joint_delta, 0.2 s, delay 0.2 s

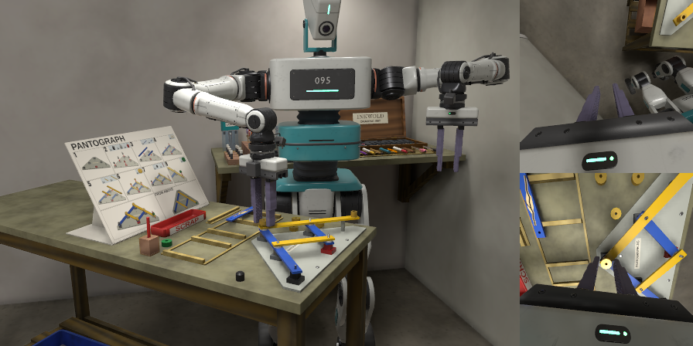R joints 87 40 -99 97 -93 79 -80, 476 -188 62, 0 1 -100, 68 73 1, 34. L joints 118 76 -114 125 -83 89 29, 351 328 168, 0 0 -100, -32 -95 0, 31. Torso joints 319. Base. Camera 1601 -176 435, -98 -2 -22, -1 100 -2

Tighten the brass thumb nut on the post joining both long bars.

R500501500500500500500488 B500500500
